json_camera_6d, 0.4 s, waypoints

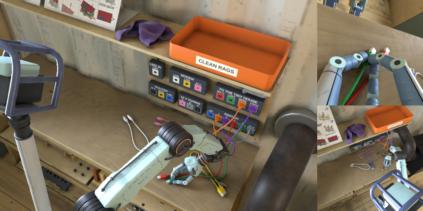R 71 340 1484, -77 59 24, -45 -78 43, 5, tips 0 -14 147, 5 1 143, -4 11 145. Base. Camera 1298, 0 -72 -70
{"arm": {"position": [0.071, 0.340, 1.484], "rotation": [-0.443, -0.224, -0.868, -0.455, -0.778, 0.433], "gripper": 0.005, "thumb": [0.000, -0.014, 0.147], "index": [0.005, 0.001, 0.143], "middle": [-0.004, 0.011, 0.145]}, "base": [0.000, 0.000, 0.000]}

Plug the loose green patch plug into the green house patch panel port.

{"arm": {"position": [0.071, 0.341, 1.486], "rotation": [-0.443, -0.225, -0.868, -0.455, -0.778, 0.434], "gripper": 0.000, "thumb": [0.000, -0.004, 0.143], "index": [0.002, 0.001, 0.142], "middle": [-0.001, 0.000, 0.142]}, "base": [0.000, 0.000, 0.000]}
